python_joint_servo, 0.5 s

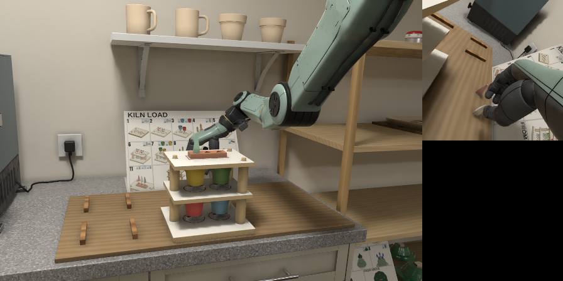R joints 35 42 49 41 -82 -81, 697 -256 96, 7 5 -100, 73 68 8, 15, tips 20 39 148, 31 73 150, 8 73 150, -14 48 80. Torso joints 825. Base. Camera -67 548 426, 65 -73 -20, -74 -67 4
arm.servo_j([0.608, 0.725, 0.853, 0.716, -1.424, -1.411])
arm.gripper.move(0.015)
arm.move_thumb(0.020, 0.039, 0.148)
arm.move_index(0.031, 0.073, 0.150)
arm.move_middle(0.008, 0.073, 0.150)
arm.move_ring(-0.014, 0.048, 0.080)
torso.move(0.825)
base.move(0.000, 0.000, 0.000)

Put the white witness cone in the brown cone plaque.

arm.servo_j([0.607, 0.738, 0.760, 0.724, -1.362, -1.463])
arm.gripper.move(0.014)
arm.move_middle(0.008, 0.073, 0.149)
arm.move_ring(-0.013, 0.048, 0.080)
